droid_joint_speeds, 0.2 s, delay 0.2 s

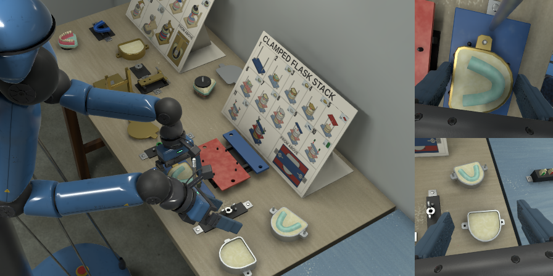R joints 21 -24 124 9 -53 145, 434 -321 987, 73 -14 -67, 7 -96 28, 94. L joints -35 6 84 10 -80 134, 413 -63 858, 4 -25 -97, -99 -17 0, 94. Torso joints 801. Base. Camera 61 -1141 2174, 26 65 -71, 92 -38 -1

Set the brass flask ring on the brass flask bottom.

[0.00, 0.00, 0.00, 0.00, 0.00, 0.00, 0.00, 0.00, 0.02, 0.65, 0.00, -0.66, 0.12, 0.00, 0.000, 0.000, 0.000, 0.00]
